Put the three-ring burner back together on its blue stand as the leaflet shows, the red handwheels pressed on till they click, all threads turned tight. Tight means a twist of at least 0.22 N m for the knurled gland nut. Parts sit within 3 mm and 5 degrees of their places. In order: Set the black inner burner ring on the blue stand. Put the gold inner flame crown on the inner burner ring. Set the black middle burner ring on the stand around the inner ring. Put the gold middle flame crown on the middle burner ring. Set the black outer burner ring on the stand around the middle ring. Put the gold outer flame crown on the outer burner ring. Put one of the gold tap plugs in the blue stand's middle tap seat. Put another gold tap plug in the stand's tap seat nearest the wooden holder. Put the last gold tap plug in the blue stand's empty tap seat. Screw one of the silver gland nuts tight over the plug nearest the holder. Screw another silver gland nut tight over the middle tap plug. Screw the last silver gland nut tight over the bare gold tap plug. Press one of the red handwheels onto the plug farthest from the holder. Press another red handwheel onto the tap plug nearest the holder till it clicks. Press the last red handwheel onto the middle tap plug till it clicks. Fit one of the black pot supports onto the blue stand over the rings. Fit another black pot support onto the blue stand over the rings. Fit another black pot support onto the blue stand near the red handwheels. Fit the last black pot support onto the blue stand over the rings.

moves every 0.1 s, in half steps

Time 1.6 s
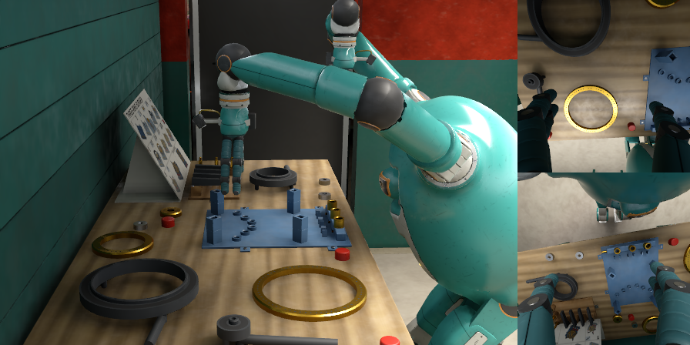C516 R554583694501600500491500400126t500425646i512574647m488574647e561545766 L488600584500600501509499600126t500575645i512426647m488426647e552557551

hold
R502494499e490504499 L500494500
R503480501e477506494 L503478501501500502500e494504494
R503462501499500503500e472498490 L503460501e491502491
R504450498e477486487 L504446498501500502500e493488495
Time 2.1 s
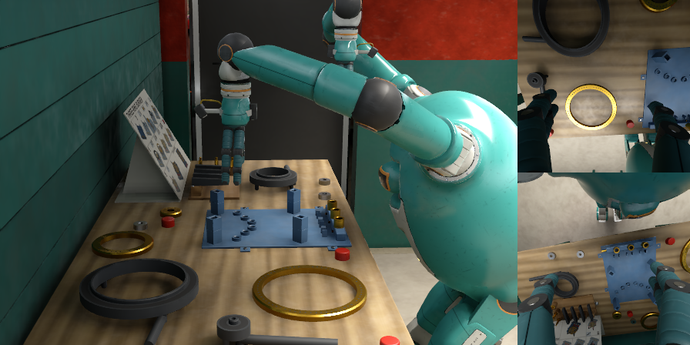C516 R555579694500600500491500400126t500425646i512574647m488574647e558545765 L488595584499600501509499600126t500575645i512426647m488426647e551557550

R504444500501500502500e485476485 L503438501e495476503
R504450500501500502500e494472489 L503448501e498470505
R502456499e503468494 L503456501501500502500e503466505
R502458499e509468495 L503458501e506464506
R502458499e511470494 L500460500e505464509
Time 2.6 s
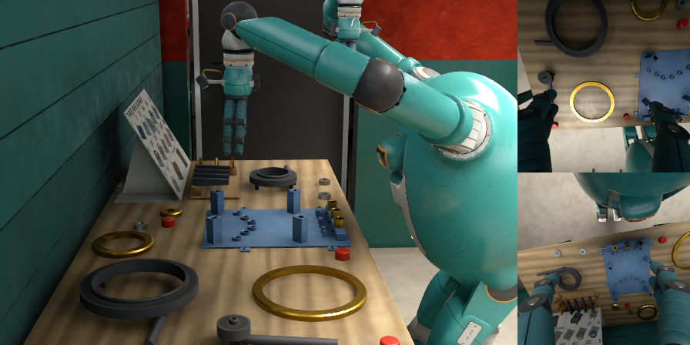C516 R556564694498600500491500400126t500425646i512574647m488574647e557537762 L489579584498600502509498600126t500575645i512426647m488426647e551549551

R498464501e511476494 L498466501e501472515
R496474502e511486494 L498478501499500498500e500480516
R494482501501500497500e516490496 L496488500498500496500e502482520
R491494500500500496500e509502495 L493502499500500496500e499494519
R489508501e496516497 L494518501e492510511
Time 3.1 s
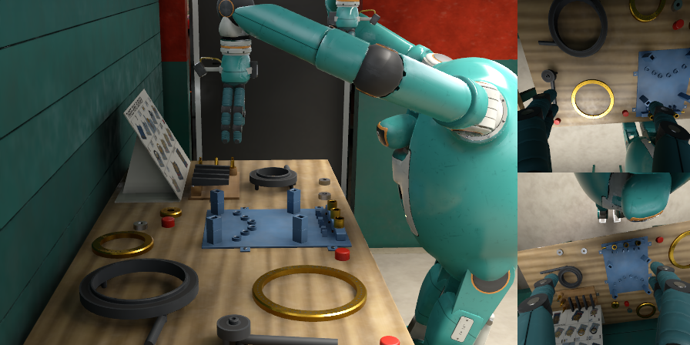C516 R555559694500600500491500400126t500425646i512574647m488574647e560533760 L488575584500600501509498600126t500575645i512426647m488426647e552543555

hold
hold
hold
L504494498t500499500i500501500m500501500
L502502495500496500500t500491500i500509500m500509500
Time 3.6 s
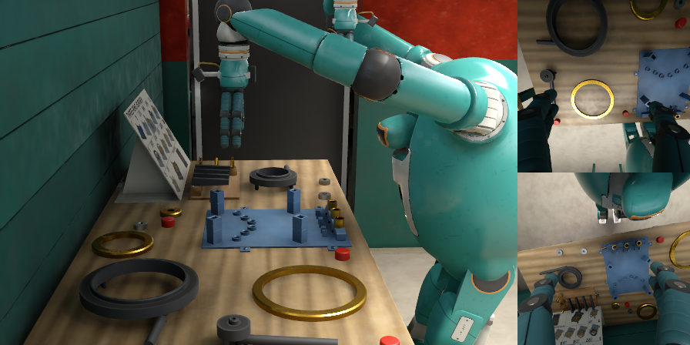C516 R554559694501600500491500400126t500425646i512574647m488574647e559535760 L488576584500600501509499600126t500574646i512427647m488427647e551545556

R500500500 L498510488500492500500t500488500i500512500m500512500e508496493
L498524471498480501500t500489500i500511500m500511500e516498483
L502540453498466501500t500492500i500511500m500511500e520506473
L502560436500454500500t500493500i500511500m500511500e523516467
L499568423500446500500t500494500i500511500m500511500e527520465
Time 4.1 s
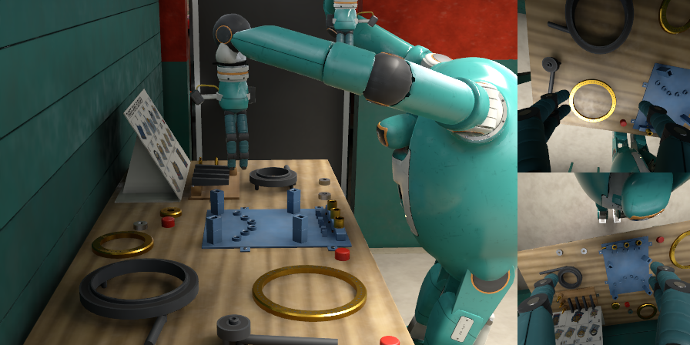C516 R554559694500600500491500400126t500425646i512574647m488574647e559535760 L487587572500600501480499598096t500559646i512446647m488446647e555546550

L499578419500442500500t500494500i500504500m500504500e524528464
L499580419498442501500t500494500i500504500m500504500
L499576419498442501500t500500501i500503500m500503500
L501574418498440501500t500487500i500515499m500515499
L500578416498440501500t500497499i500501500m500501500
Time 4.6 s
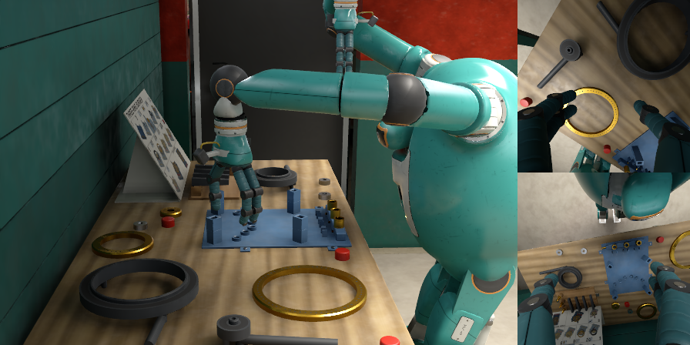C516 R554559694500600500491500400126t500425646i512574647m488574647e559535760 L487609551501600500431500573075t500549647i512457647m488457647e560554543

L499578419498442501500t500496499i500501500m500501500
L499578419498442501500t500503499i500494500m500494500
L499578419498442501500i500496500m500496500
L500578420498442501500
L500576425498446501500
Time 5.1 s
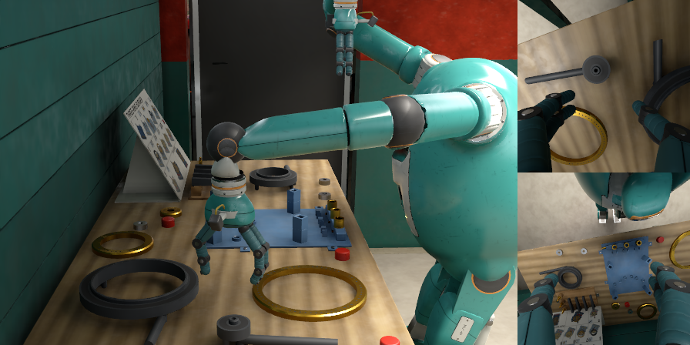C516 R554559694500600500491500400126t500425646i512574647m488574647e559535760 L486630529501600500404501527082t500550645i512451647m488451647e559563541

L501564438498456501500
L501550456498468501500
L498530476498482501500
L499514489500492500500
L499504498
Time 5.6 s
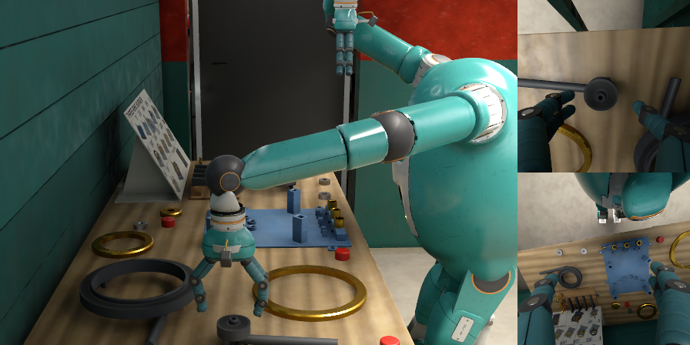C516 R554559694500600500491500400126t500425646i512574647m488574647e559535760 L486639520501600500400501505082t500550645i512451647m488451647e556571544

hold
L500500500
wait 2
L500504500
L503508501501502502500t500494500i500504500m500504500
L504520500502506504500t500487500i500511500m500511500
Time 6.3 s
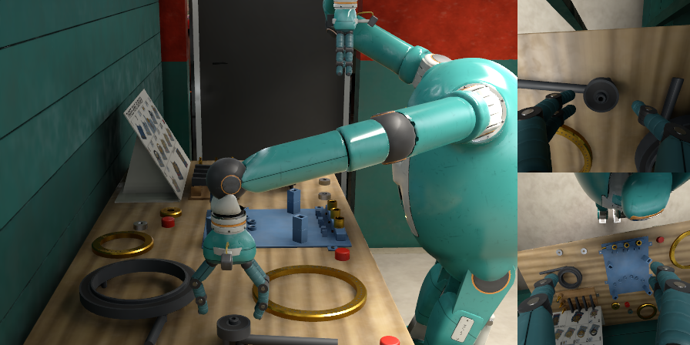C516 R554559694500600500491500400126t500425646i512574647m488574647e559535760 L487641521500600500400500507077t500547645i512453647m488453647e556571543

L506530499502506504500i500511500m500511500
L503536501501504502500t500492500i500512500m500512500
L501534502t500489500i500512500m500512500
L498524501t500489500i500512500m500512500
L500514500t500492499i500506499m500505499
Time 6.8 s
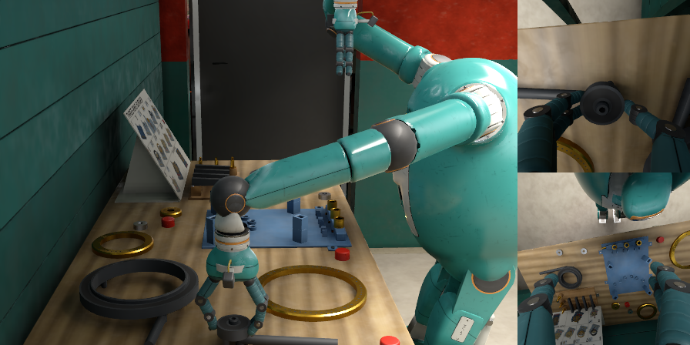C516 R554559694500600500491500400126t500425646i512574647m488574647e559535760 L487648521499600501400499509051t500535646i512466647m488467647e557574543

Lt500479494i500516496m500515496
Lt500466487i500527492m500525492
Lt500464485i500528491m500527492
Lt500462484i500531490m500529491
Li500532490
hold
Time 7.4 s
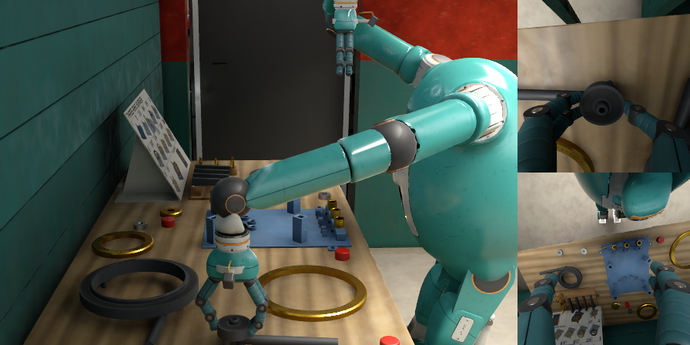C516 R554559694500600500491500400126t500425646i512574647m488574647e559535760 L487648521499600501400499510048t500533645i512467646m488468646e557575543

hold
L500500500
L500494504
L502478517
L506458533
L512442555
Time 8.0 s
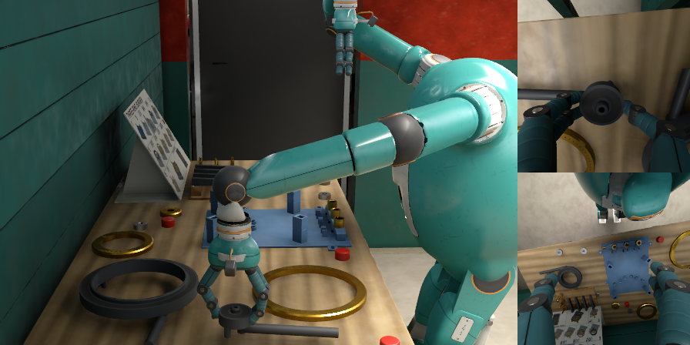C516 R554559694500600500491500400126t500425646i512574647m488574647e559535760 L488643525499600501400499509048t500532645i512466647m488468646e560571540

L519436576
L519436590
L519438594
L521438598
L521438598
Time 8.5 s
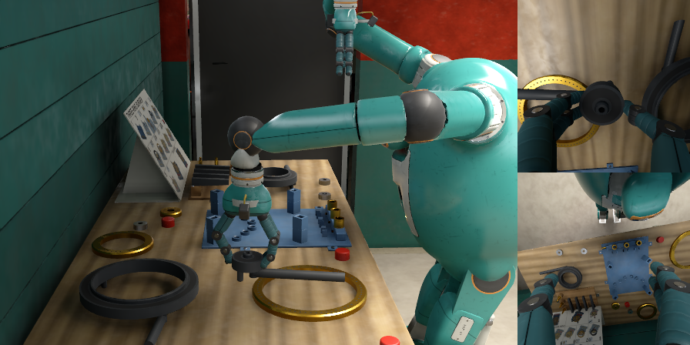C516 R554559694500600500491500400126t500425646i512574647m488574647e559535760 L493628547498600500400498509048t500532645i512466647m488468646e567560536

L521442593
L520450587
L515464569
L511480551
L506492528
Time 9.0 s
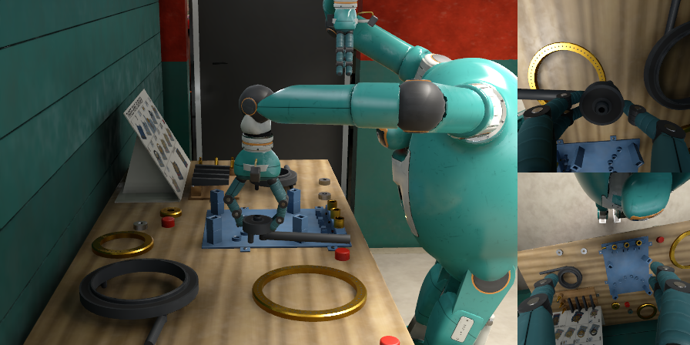C516 R554559694500600500491500400126t500425646i512574647m488574647e559535760 L498618568499600500400499509048t500532645i512466647m488468646e567556537

L502500512
hold
hold
L500498500499500498500
hold
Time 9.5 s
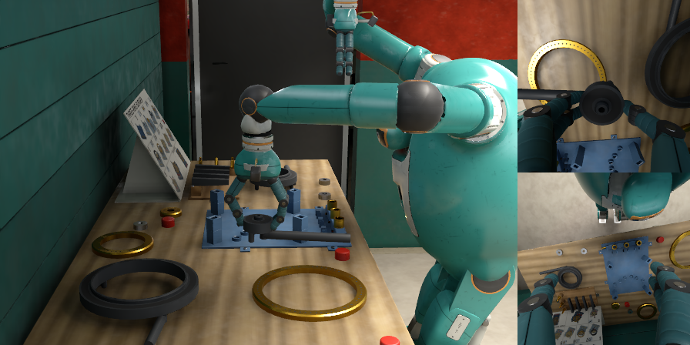C516 R554559694500600500491500400126t500425646i512574647m488574647e559535760 L498618569499600500400499510048t500532645i512466647m488468646e566556538

hold
B500500499
B504504491
B512510477
B521517460
B528523447
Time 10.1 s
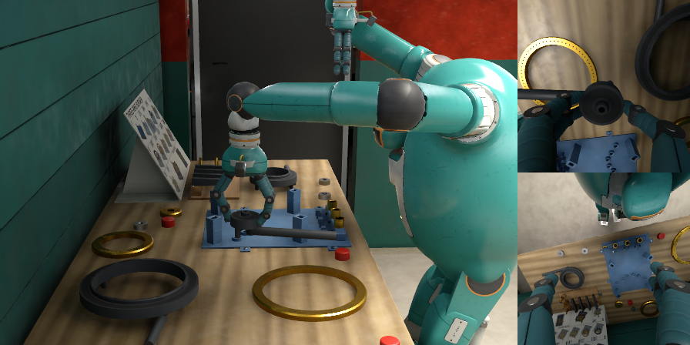C516 R552559695500600500485500401126t500425646i512574647m488574647e561535761 L489617574499600500401499516048t500532645i512466647m488468646e553556538

B533527437
B536529431
B537528430
B535527434
B530523443
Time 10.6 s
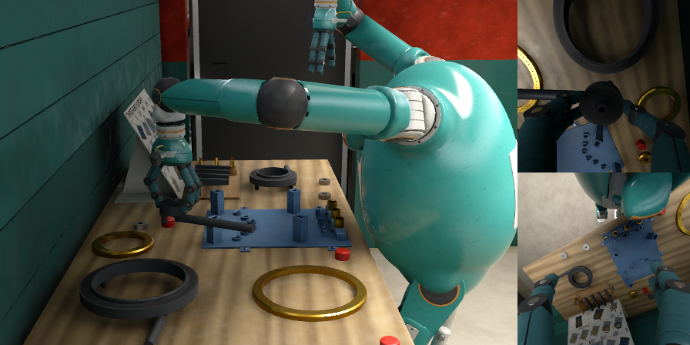C516 R541559700500600500461500408126t500425646i512574647m488574647e566535761 L449618597499600500408499539048t500532645i512466647m488468646e504556547

B523519455
B515512470
B506505487
hold
hold
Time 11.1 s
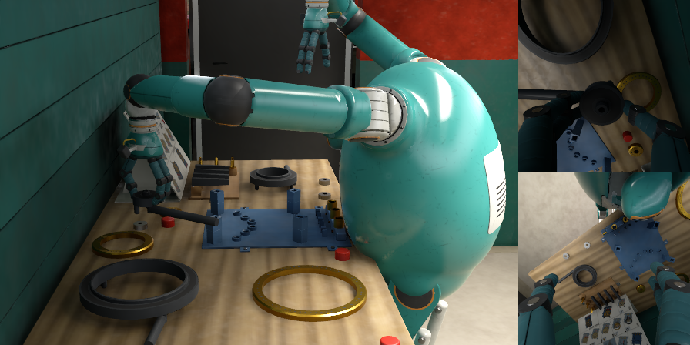C516 R537559703501600500452500412126t500425646i512574647m488574647e568535761 L436618610500600500412500548048t500532645i512466647m488468646e486556554

hold
hold
hold
hold
hold
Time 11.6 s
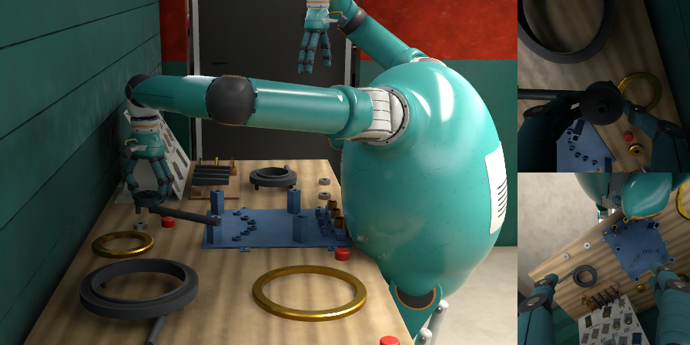C516 R537559703501600500453500412126t500425646i512574647m488574647e568535761 L437618609499600500412499548048t500532645i512466647m488468646e487556554

hold
hold
L505498504
L513498511500498500500
L528496526500492500500
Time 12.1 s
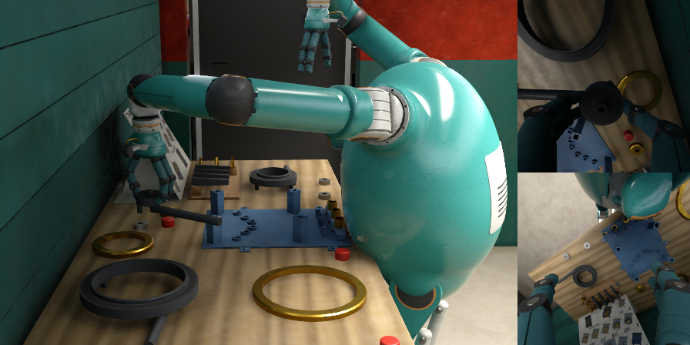C516 R537559703500600500453500412126t500425646i512574647m488574647e568535761 L438618610499600500412499548048t500532645i512466647m488468646e487556554

L545496542499488498500
L565498561499486498500
L575498571499484498500
L579496575501480497500
L582498576501480497500
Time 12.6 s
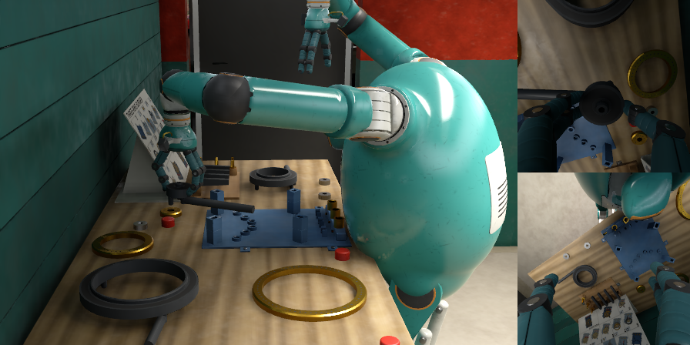C516 R537559703500600500453500412126t500425646i512574647m488574647e568535761 L455618626499600500406499535048t500532645i512466647m488468646e484556558

L583500578501480497500e479496541
L582506576499480498500e476498549
L580516573499480498500e475506554
L576532568501480497500e473514560
L573544568501480497500
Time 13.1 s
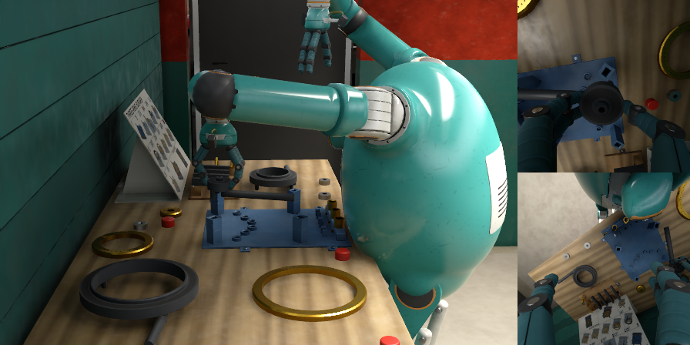C516 R538559703501600500453500412126t500425646i512574647m488574647e568535761 L476622645499600499401499517048t500532645i512466647m488468646e478557572

L572552566501480497500
L568554563502480499500
L565554558501482497500
L552546545499486498500
L536536533499490498500
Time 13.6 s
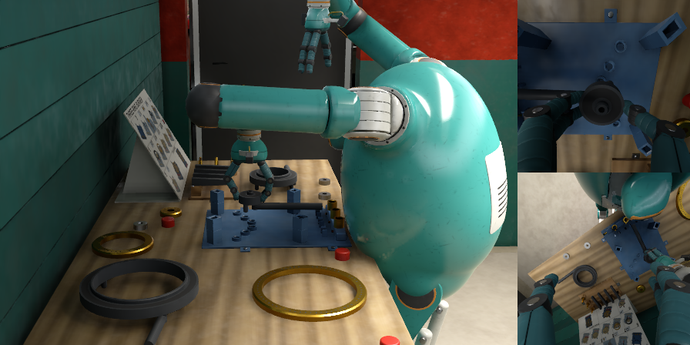C516 R538559703500600500453500412126t500425646i512574647m488574647e568535761 L493636661500600499400500501048t500532645i512466647m488468646e473566591

L519522519502494499500
L508510507
hold
hold
L500498500
hold
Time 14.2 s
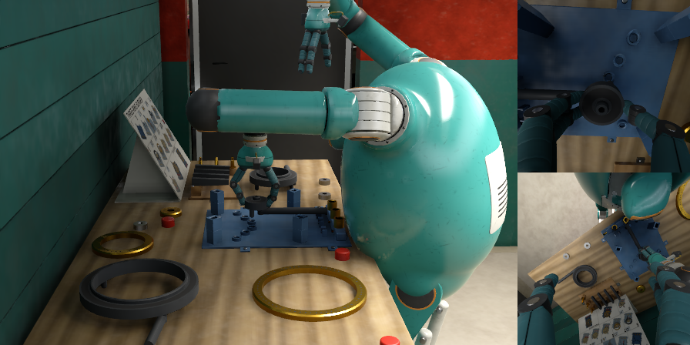C516 R538559703500600500453500412126t500425646i512574647m488574647e568535761 L496640663500600500400500498048t500532645i512466647m488468646e473568594

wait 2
L502500499
L501502497499500498500
L500506496
L500506496498502496500
L500506496496502497500
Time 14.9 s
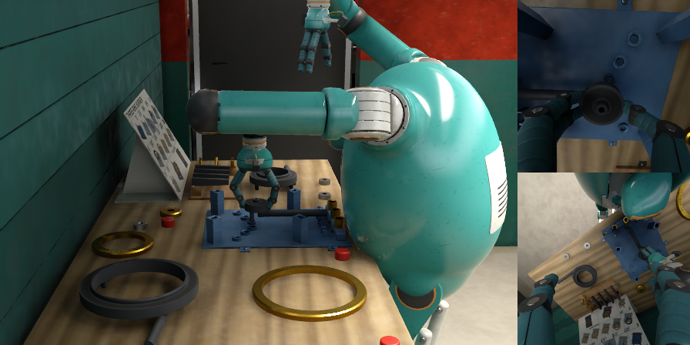C516 R537559703500600500453500412126t500425646i512574647m488574647e568535761 L496641663501600499400501499048t500532645i512466647m488468646e473569594

L501508497
L501508497
L502508499
L500508500
L500510500
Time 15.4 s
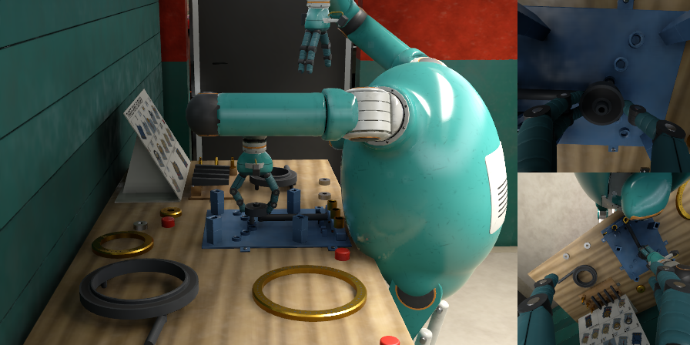C516 R538559703500600500453500412126t500425646i512574647m488574647e568535761 L496644662501600498400501499048t500532645i512466647m488468646e472571595

L500508500
L500508500
L500508500
L502510499
L500510500
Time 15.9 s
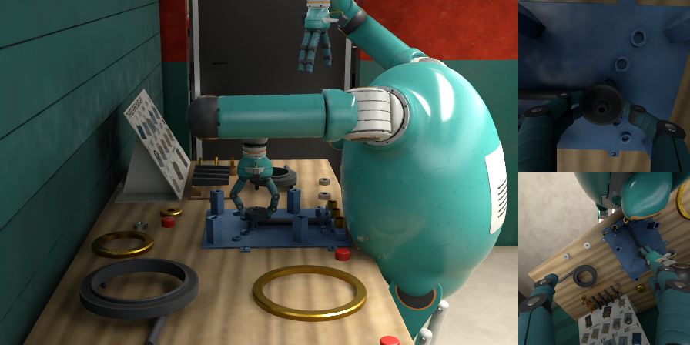C516 R537559703500600500453500412126t500425646i512574647m488574647e568535761 L496647662501600498400501499048t500532645i512466647m488468646e472572595

L500510500
L500508500
L500498500
hold
hold
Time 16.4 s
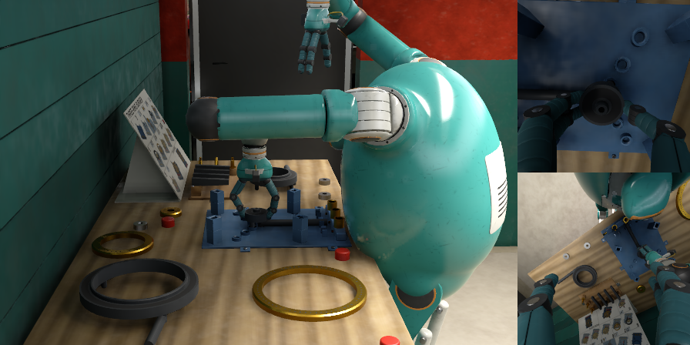C516 R537559703501600500453500412126t500425646i512574647m488574647e568535761 L496648662501600498400501499048t500532645i512466647m488468646e472573595

hold
Lt500464486i500533489m500530491
hold
L501500502t500475492i500522494m500520495
Lt500494499i500505499m500505499
Lt500501500i500499500m500499500
Lt500502500i500498500m500498500
Lt500503500i500497500m500497500
Lt500505500i500495500m500495500
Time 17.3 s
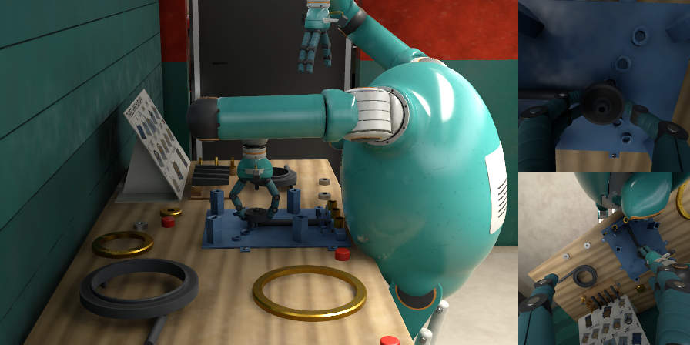C516 R538559703500600500453500412126t500425646i512574647m488574647e568535761 L496647662501600498400501499055t500536645i512463647m488465646e472573595

Lt500510500i500490500m500490500
Li500493500
Lt500505500i500496500
Lm500498500
hold
L499496498
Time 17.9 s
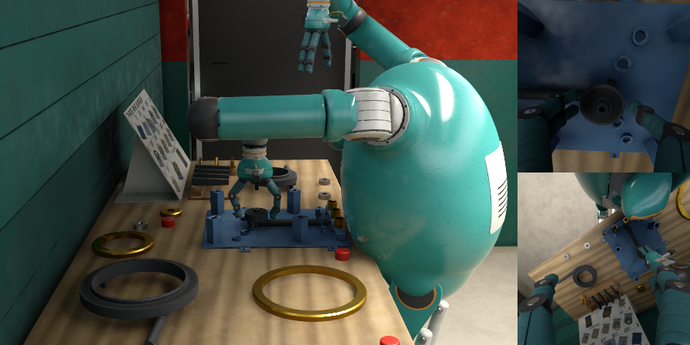C516 R538559703500600500453500412126t500425646i512574647m488574647e568535761 L496648662501600498400501499072t500545645i512456647m488456646e472573595

L499486498t500503501i500497500m500497500
L498470501500498500500
L491456505500496500500
L473446510500488500500t500501500
L454444516500480500500
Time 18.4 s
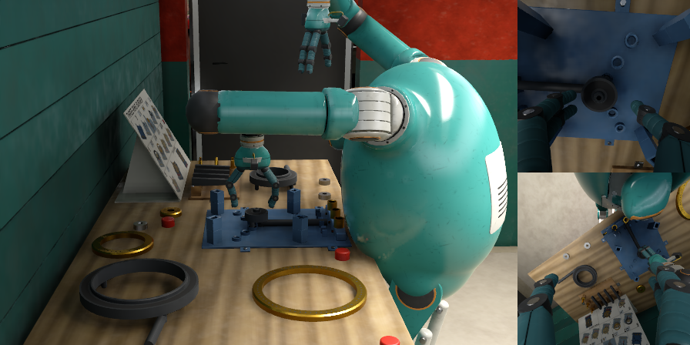C516 R538559703500600500453500412126t500425646i512574647m488574647e568535761 L493639663501600498400501495077t500548646i512453647m488454647e473568594

L429456525501470502500
L412472534501464502500
L403486539500460500500
L398496543499458503500
L397500544499458503500
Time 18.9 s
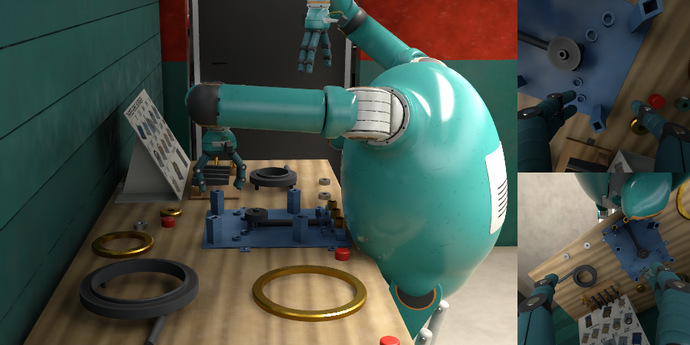C516 R538559703500600500453500412126t500425646i512574647m488574647e568535761 L470632672501600499407500462077t500548646i512453647m488453647e473566599

L399504545501458502500
L401514544502458504500
L406526544502460504500
L415540541501462502500
L430548535501466502500
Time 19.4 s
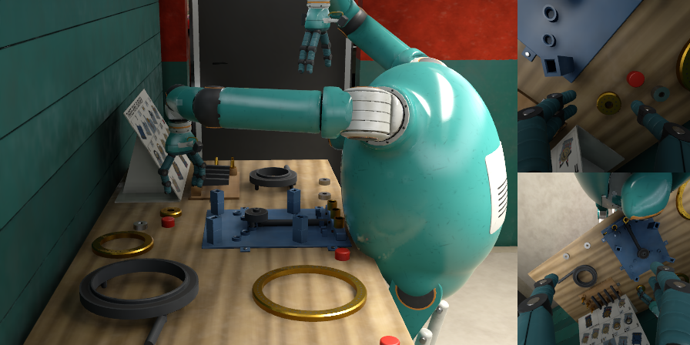C516 R538559703500600500453500412126t500425646i512574647m488574647e568535761 L445636684501600500428501431077t500548646i512453647m488453647e475572617

L452548524499476503500
L470540516500486504500
L486526508
L495514503501498502500
hold
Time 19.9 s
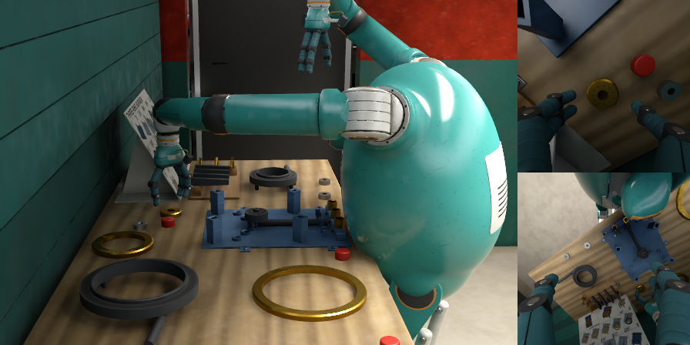C516 R538559703500600500453500412126t500425646i512574647m488574647e568535761 L437644688500600500437500422077t500548646i512453647m488453647e478577627

hold
L500502500
hold
hold
hold
L500502500
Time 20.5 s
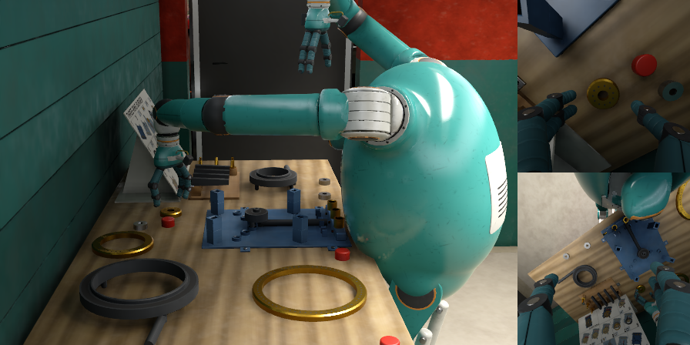C516 R538559703500600500453500412126t500425646i512574647m488574647e568535761 L437645688500600500437500422077t500548646i512453647m488453647e478577627

L500508500t500496500i500504500m500504500
L499522498t500488500i500512500m500512500
L497534499m500512500
L498538501t500489500i500512500m500512500
L501536502t500492500
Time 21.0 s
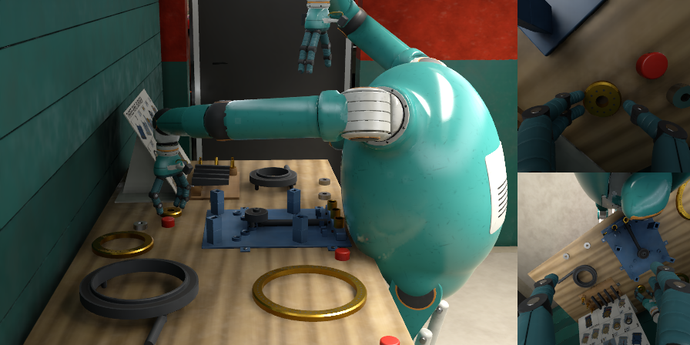C516 R537559703500600500453500412126t500425646i512574647m488574647e568535761 L437652688500600500437500422052t500535646i512466647m488466647e479581628

L502526499t500494499i500505499
L499516498t500494498i500504499m500504499
Li500505499m500505499
Lt500492498i500507499m500507499
Lt500491499i500508499m500508499
Lm500508499
